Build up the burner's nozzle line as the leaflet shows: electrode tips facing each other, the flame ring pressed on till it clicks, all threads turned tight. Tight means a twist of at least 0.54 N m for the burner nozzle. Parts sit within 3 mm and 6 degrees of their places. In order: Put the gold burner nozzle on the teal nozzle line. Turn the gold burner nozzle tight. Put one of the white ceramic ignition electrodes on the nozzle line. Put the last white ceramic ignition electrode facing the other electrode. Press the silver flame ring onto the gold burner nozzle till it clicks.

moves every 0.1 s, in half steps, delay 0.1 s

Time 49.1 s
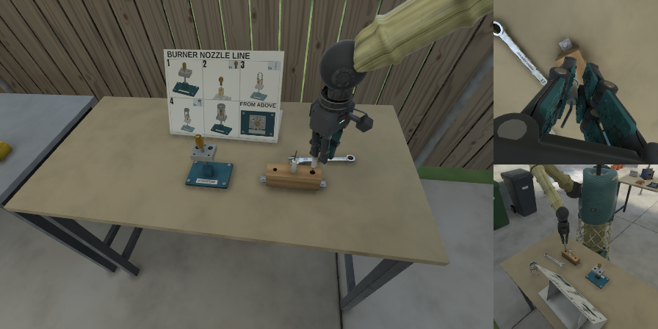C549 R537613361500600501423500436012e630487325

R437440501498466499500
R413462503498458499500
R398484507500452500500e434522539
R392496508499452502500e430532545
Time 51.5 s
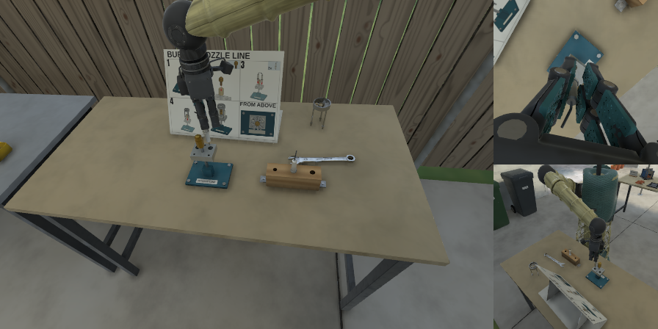C549 R465607382500600500521500402012e575514346

R500528500e500516510
R500526500
R500528500
R498528499
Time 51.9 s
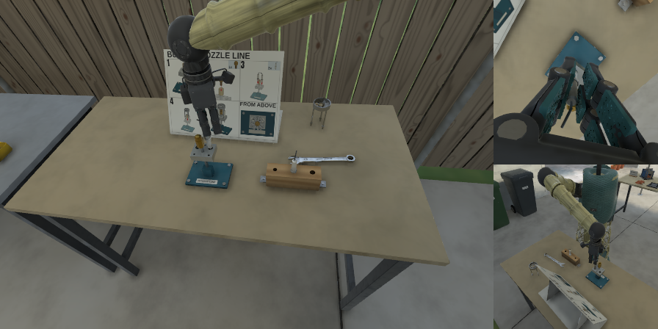C549 R465614382500600500521500402012e575517347

R498530499
R500532500
R500528500
R500518500
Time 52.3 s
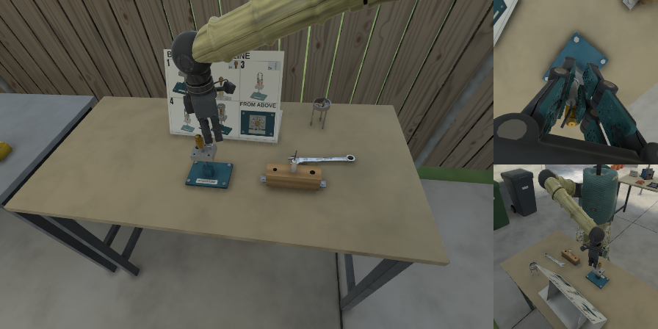C549 R465620382500600500521500402012e573519348

R501508498
R501502498
hold
hold
R500502500500500500513
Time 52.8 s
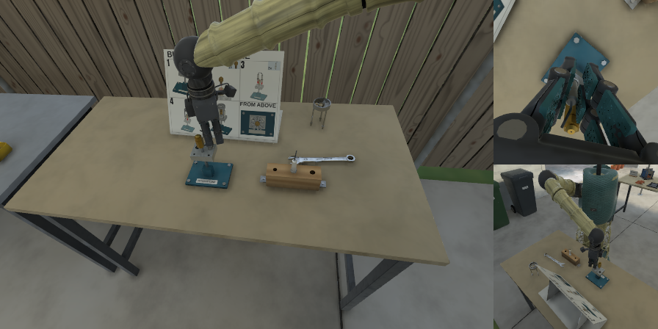C549 R465621382500600500521500402012e573520349

hold
R500500500
hold
R498490499
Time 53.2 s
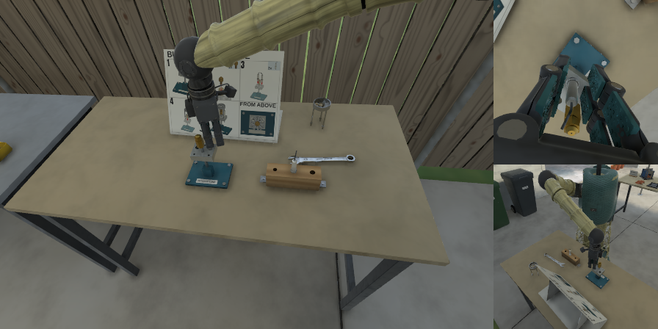C549 R465621382500600500521500402026e573520349

R500476500e506496499
R500458500e511488495
R500440500e510478490
R502434497500500500505
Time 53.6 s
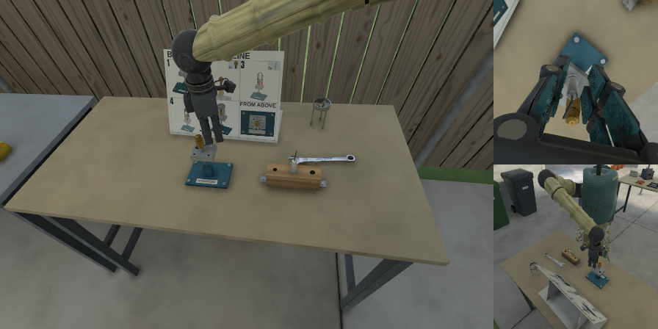C549 R465614382500600500521500402026e575517347

R509442494500498500500
R524464491500494500500
R546492484500486500500
R568514478498474499500e570496509
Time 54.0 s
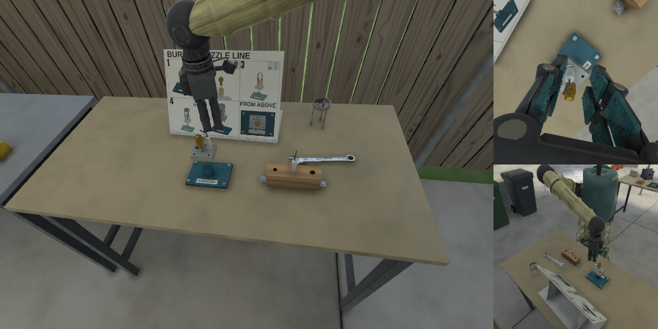C549 R469604380499600501525501403031e582511346

R586524471498464499500e587504514
R596530467500458500500e598506512
R599530466500456500500e600508509
R599532466498454499500e597512507
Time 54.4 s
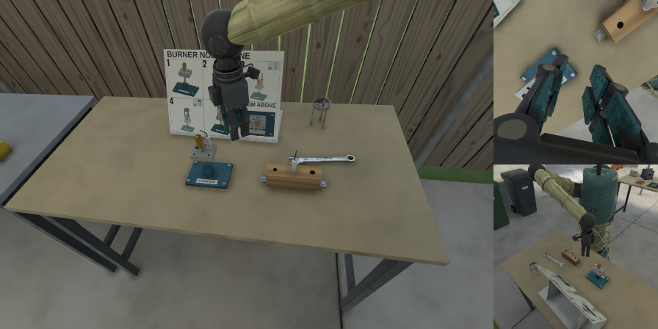C549 R489610374499600501551501414031e603512348

R599532466500454497500e596516504
R595530468500458497500
R587528469498466499500
R569522476498476499500
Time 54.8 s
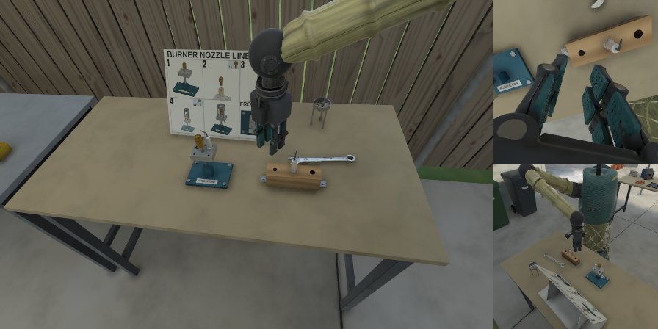C549 R510617367500600501576501435031e624515348

R547514483
R527508490
hold
R501502498
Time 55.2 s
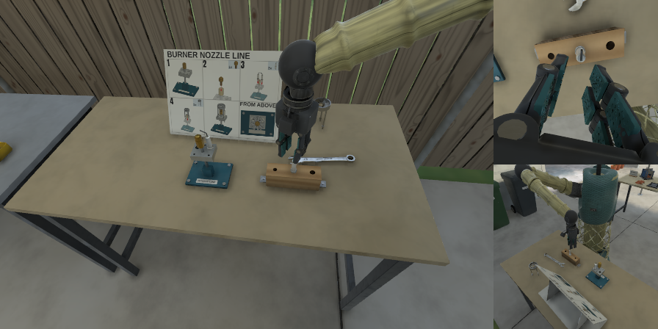C549 R520620364500600500581500441031e630516347

hold
hold
R498508499500500500494e501510506
R498520499
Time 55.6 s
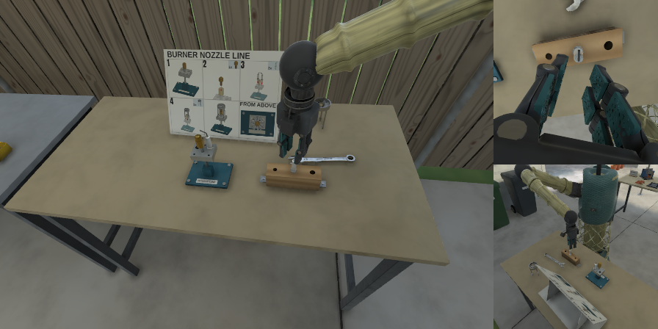C549 R520620363500600500581500441029e630517347

R500536500
R500546500500502500500
R498548499
R498544499e491522513
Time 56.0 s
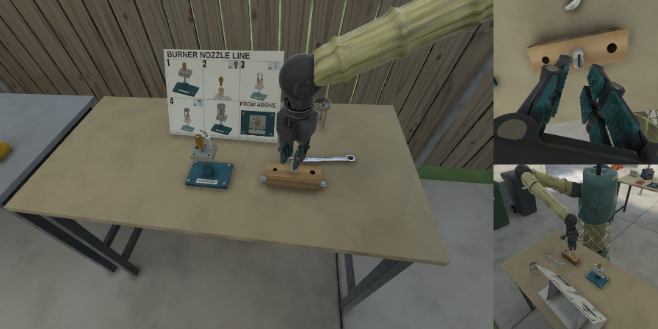C549 R520629363500600500580500440025e628520350

R500536500
R500524500
hold
R498502499
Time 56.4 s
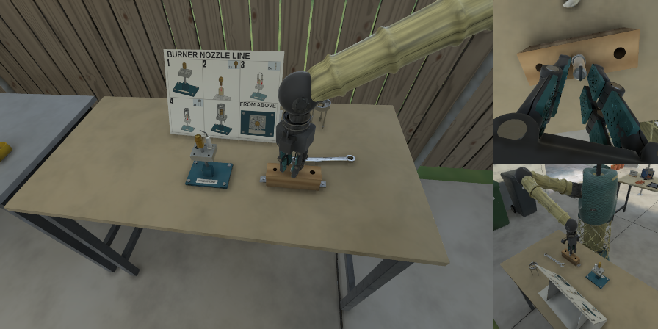C549 R520636363500600500580500440025e626523351

R500500500500500500475
hold
hold
hold
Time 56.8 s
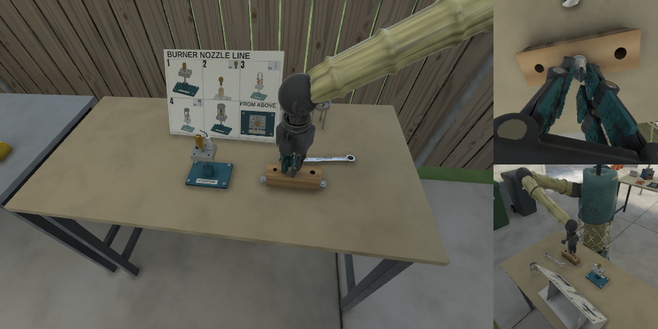C549 R520636363500600500580500440013e626523351

hold
hold
R500484500
R498466499
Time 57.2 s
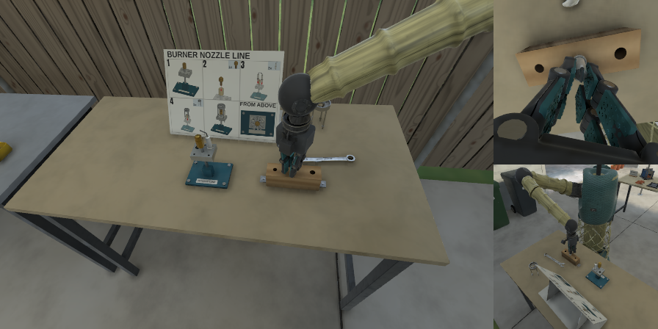C549 R520635364500600500580500440012e627522351

R498452499e513482489
R500442500e515480486
R496438502e512476484
R489438505500502500500e501476486
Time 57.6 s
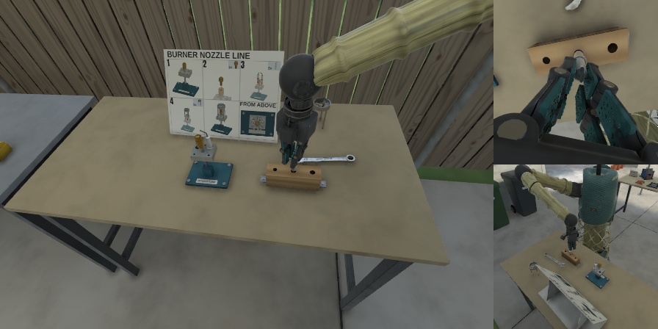C549 R520622364500600500580500440012e630518348

R470442518500510500500e479478492
R449450529500520500500e454480498
R430454541500534500500e433480500
R420454545501546498500e418478500
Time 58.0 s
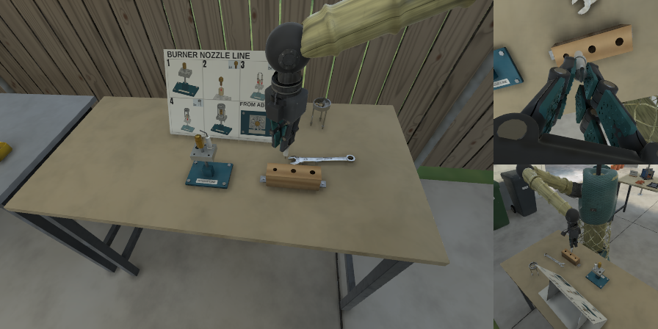C549 R507609371500600499566499425012e621513347

R415452545501550498500
R414452543502552501500
R410452538502554501500
R410452531502552501500e408482487
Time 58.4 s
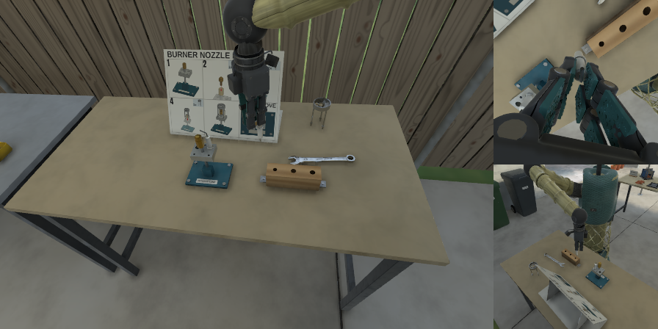C549 R490600379500600499536499407012e600508345

R408452524502552501500e409486485
R406452520502554501500e405488480
R403452513502554501500e402488475
R404454506502552501500e404492472
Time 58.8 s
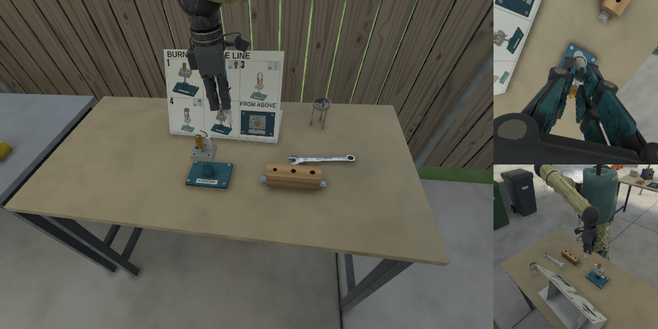C549 R466588384500600499490499400012e579505341

R409464503502548501500e406498473
R416480503502544501500e413508476
R436512503502538501500
R456542502500532500500
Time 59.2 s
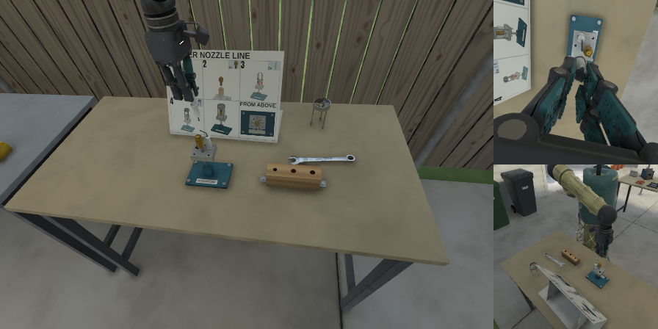C549 R451585385500600500462500408012e560507336

R479566502500526500500
R493576500502520501500
R500562500502512501500e496518512
R501540498e501516513
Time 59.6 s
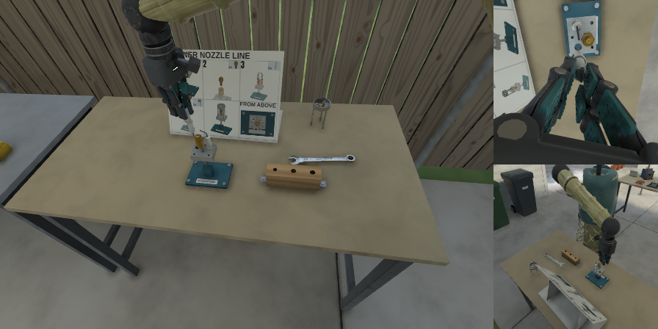C549 R448600385500600500448500415012e555512337

R501520498e501508506
hold
hold
hold
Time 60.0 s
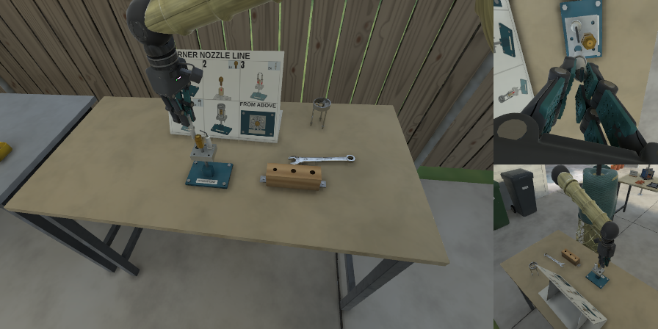C549 R448602385500600500448500415012e555513338

R500512500
R500524500
R500528500
R500526500500498500500
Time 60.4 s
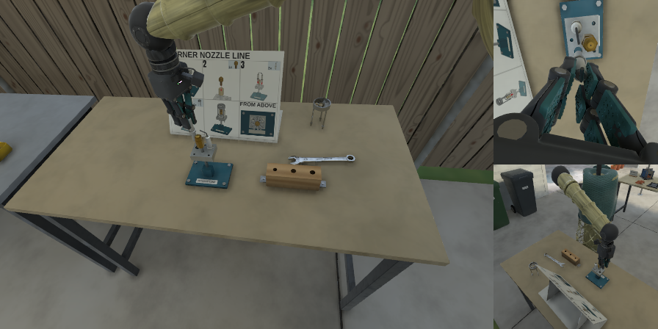C549 R448607385500600500448500415012e554514338

R498528499
R498528499
R500528500
R500526500
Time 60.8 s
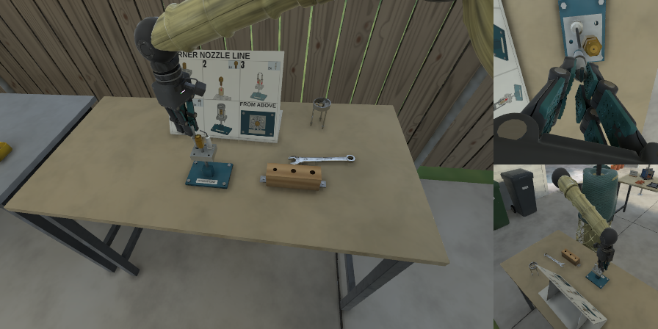C549 R448613385500600500448500414012e553517339

R500530500
R501532498e500518510
R500528500
R500520500
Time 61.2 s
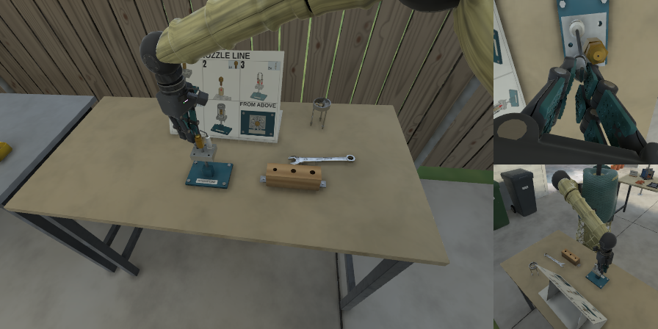C549 R448620385500600500449500414012e552520341

hold
R501502498
R500500500
hold
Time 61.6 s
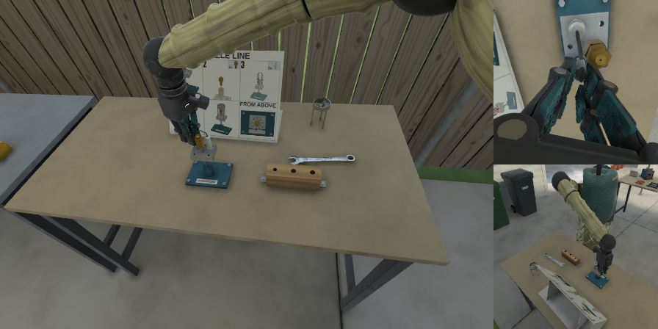C549 R448621385500600500448500414012e552521341

R500500500500500500513
hold
hold
hold
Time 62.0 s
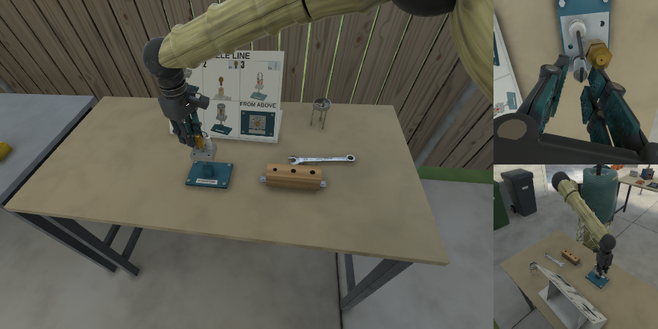C549 R448621385500600500448500414026e552521341

R498496499
R498484499
R500468500
R501448498
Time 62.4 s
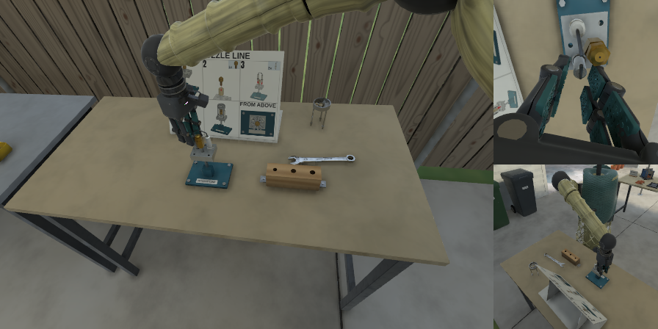C549 R448617385500600500448500414026e553519340

R501434498
R507428500500498500500e516472492
R514430505500494500540e524474495
R535448510503486500540e538472498
